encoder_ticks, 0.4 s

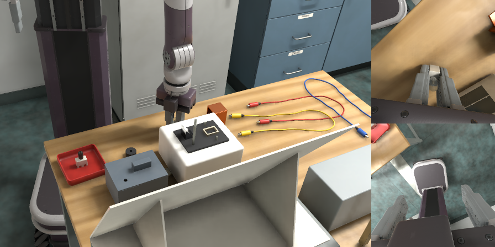R joints -19 11 27 116 0 27 19, 349 -86 291, -1 0 -100, 0 -100 0, 94. L joints 25 57 41 73 0 8 -52, 385 342 18, 0 0 -100, 45 89 0, 18. Torso joints 906. Camera 1278 253 777, -76 10 -64, 8 99 7
1827,2170,2351,3365,2053,2360,2265,94,2335,2702,2520,2881,2049,2134,1455,18,906

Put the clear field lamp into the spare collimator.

1827,2170,2351,3366,2053,2359,2265,94,2335,2689,2521,2891,2051,2138,1448,9,907
